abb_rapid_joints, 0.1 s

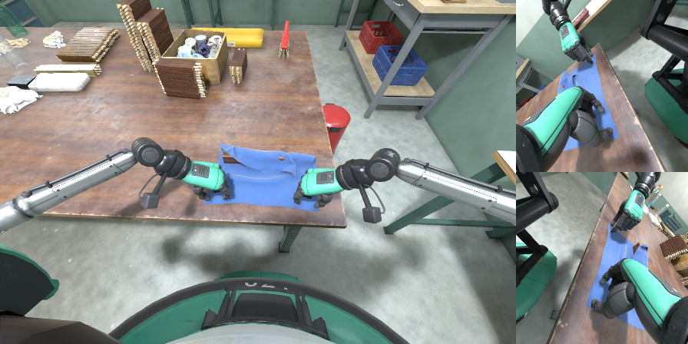R joints 46 63 -70 119 82 -47 -37, 348 -118 18, -1 0 -100, 15 99 0, 20, tips 15 22 124, 15 72 126, 6 43 74, -10 40 66, -22 39 59. L joints 23 61 -44 118 82 -57 -47, 348 143 21, 0 -1 -100, -12 99 -1, 20, tips 15 -22 124, 15 -71 125, 6 -43 74, -10 -40 66, -21 -39 60. Torso joints 284. Base. Head 4 52. Camera 110 5 526, 55 4 -83, 6 -100 -1
T_ROB_R: MoveAbsJ [45.9,63.4,-70.4,118.7,82.1,-46.8,-37.5], vmax, fine, tool0;
T_ROB_R: g_MoveTo 20.3;
T_ROB_R: Set_thumb [15.0,22.1,124.3];
T_ROB_R: Set_index [15.1,71.6,125.8];
T_ROB_R: Set_middle [6.5,43.2,74.4];
T_ROB_R: Set_ring [-10.1,40.5,66.2];
T_ROB_R: Set_little [-21.5,39.0,59.5];
T_ROB_L: MoveAbsJ [23.4,60.6,-43.7,118.1,81.8,-57.3,-46.9], vmax, fine, tool0;
T_ROB_L: g_MoveTo 20.4;
T_ROB_L: Set_thumb [15.1,-21.9,124.0];
T_ROB_L: Set_index [15.5,-71.4,125.0];
T_ROB_L: Set_middle [6.2,-43.2,73.9];
T_ROB_L: Set_ring [-10.1,-40.1,65.8];
T_ROB_L: Set_little [-21.0,-39.3,59.8];
Set_torso [283.7];
Set_base [0.0,0.0,0.0];
Set_head [3.6,51.8];

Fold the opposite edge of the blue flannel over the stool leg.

T_ROB_R: MoveAbsJ [45.8,63.2,-70.5,118.5,82.0,-46.6,-37.6], vmax, fine, tool0;
T_ROB_R: g_MoveTo 20.4;
T_ROB_R: Set_thumb [14.6,21.5,124.4];
T_ROB_R: Set_index [15.0,71.3,125.8];
T_ROB_R: Set_middle [6.4,43.3,74.6];
T_ROB_R: Set_ring [-10.2,40.5,66.0];
T_ROB_R: Set_little [-21.1,39.1,59.3];
T_ROB_L: MoveAbsJ [23.3,60.4,-43.8,117.8,81.7,-57.1,-47.1], vmax, fine, tool0;
T_ROB_L: g_MoveTo 20.6;
T_ROB_L: Set_thumb [15.1,-21.4,124.2];
T_ROB_L: Set_index [15.1,-72.1,125.1];
T_ROB_L: Set_middle [6.2,-43.2,74.0];
T_ROB_L: Set_ring [-10.2,-40.0,65.7];
T_ROB_L: Set_little [-20.6,-39.4,59.8];
Set_base [0.1,-0.2,0.0];
